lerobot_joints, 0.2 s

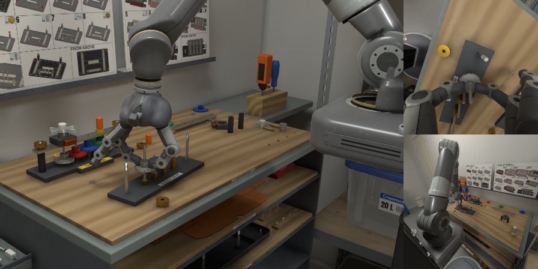R joints -13 37 28 110 -40 44 27, 492 301 955, 5 1 -100, 93 35 5, 15, tips 0 -22 157, 30 108 169, 0 16 160, -30 109 169. Torso joints 836. Base. Camera -183 1071 1375, 53 -79 -32, -82 -57 4
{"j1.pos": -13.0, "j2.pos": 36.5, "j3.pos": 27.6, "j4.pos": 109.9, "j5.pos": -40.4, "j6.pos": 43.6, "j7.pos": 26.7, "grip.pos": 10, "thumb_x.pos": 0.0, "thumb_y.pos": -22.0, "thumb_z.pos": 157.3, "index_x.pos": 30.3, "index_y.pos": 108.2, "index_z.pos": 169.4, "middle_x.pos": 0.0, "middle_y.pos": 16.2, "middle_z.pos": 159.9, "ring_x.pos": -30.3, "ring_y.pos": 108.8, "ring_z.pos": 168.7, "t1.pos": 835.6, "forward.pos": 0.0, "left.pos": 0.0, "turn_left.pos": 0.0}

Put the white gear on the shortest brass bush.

{"j1.pos": -14.1, "j2.pos": 38.5, "j3.pos": 26.2, "j4.pos": 110.0, "j5.pos": -41.2, "j6.pos": 41.0, "j7.pos": 28.7, "grip.pos": 0, "thumb_x.pos": 0.0, "thumb_y.pos": -20.8, "thumb_z.pos": 156.7, "index_x.pos": 30.3, "index_y.pos": 108.4, "index_z.pos": 169.3, "middle_x.pos": 0.0, "middle_y.pos": 12.9, "middle_z.pos": 158.1, "ring_x.pos": -30.3, "ring_y.pos": 108.5, "ring_z.pos": 168.9, "t1.pos": 835.6, "forward.pos": 0.0, "left.pos": 0.0, "turn_left.pos": 0.0}
